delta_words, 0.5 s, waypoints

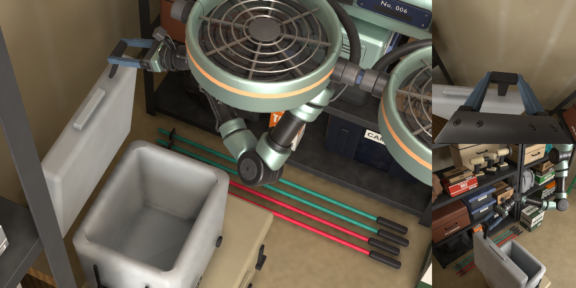R -199 1356 1251, -88 30 37, 38 0 92, 57. Camera 2627, 3 81 58, 100 -3 0

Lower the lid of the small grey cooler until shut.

R right 35 down 5 near 15 tipaway 0 close 10
